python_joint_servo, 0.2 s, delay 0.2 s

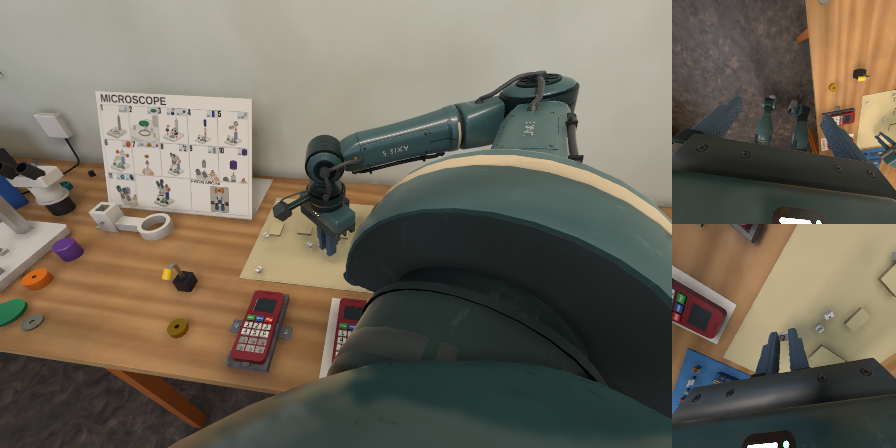R joints 46 93 -62 126 -98 75 -39, 307 -394 847, 0 -1 -100, 96 -28 0, 13. L joints 121 24 -98 83 -63 98 -122, 471 96 1120, 0 0 -100, 0 -100 0, 110. Torso joints 352. Base. Head -57 43. Camera 75 -69 1285, 40 -61 -68, -84 -55 0
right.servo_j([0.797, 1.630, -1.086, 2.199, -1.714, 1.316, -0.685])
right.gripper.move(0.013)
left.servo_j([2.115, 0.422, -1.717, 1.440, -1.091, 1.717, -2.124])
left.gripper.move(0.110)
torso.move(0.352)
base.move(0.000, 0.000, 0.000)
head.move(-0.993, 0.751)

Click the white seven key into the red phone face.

right.servo_j([0.943, 1.259, -1.174, 2.320, -1.852, 1.548, -0.638])
right.gripper.move(0.009)
left.servo_j([2.114, 0.423, -1.718, 1.442, -1.092, 1.716, -2.124])
head.move(-0.992, 0.750)
